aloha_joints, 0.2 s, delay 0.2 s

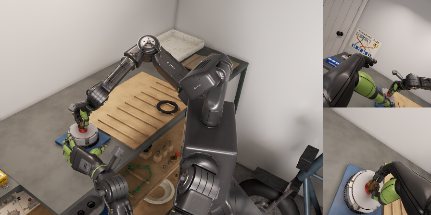R joints -62 146 53 105 71 -79 115, 526 -223 105, 0 0 -100, 72 -69 0, 26, tips 14 27 124, 24 67 125, 6 68 125, -10 41 61, -22 40 54. L joints 23 46 -2 140 65 -50 80, 408 108 304, 16 -96 -24, -97 -10 -24, 96, tips 15 12 123, 21 -106 124, 4 -106 125, -13 -107 122, -28 -104 102. Torso joints 380. Base. Camera 135 987 1107, 4 -81 -58, -99 -11 9
[0.405, 0.798, -0.044, 2.444, 1.127, -0.876, 1.404, 1.00, 0.015, 0.012, 0.123, 0.021, -0.106, 0.124, 0.004, -0.106, 0.125, -0.013, -0.107, 0.122, -0.028, -0.104, 0.102, -1.086, 2.542, 0.931, 1.840, 1.245, -1.370, 2.014, 0.27, 0.014, 0.027, 0.124, 0.024, 0.067, 0.125, 0.006, 0.068, 0.125, -0.010, 0.041, 0.061, -0.022, 0.040, 0.054, 0.380, 0.000, 0.000, 0.000]

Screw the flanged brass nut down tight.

[0.407, 0.798, -0.044, 2.445, 1.126, -0.877, 1.405, 1.00, 0.015, 0.012, 0.123, 0.021, -0.106, 0.124, 0.004, -0.106, 0.125, -0.013, -0.107, 0.122, -0.028, -0.104, 0.102, -1.050, 2.417, 0.897, 1.922, 1.140, -1.138, 1.679, 0.39, 0.015, 0.020, 0.125, 0.024, 0.073, 0.126, 0.006, 0.073, 0.125, -0.010, 0.040, 0.064, -0.022, 0.040, 0.058, 0.380, 0.000, 0.000, 0.000]
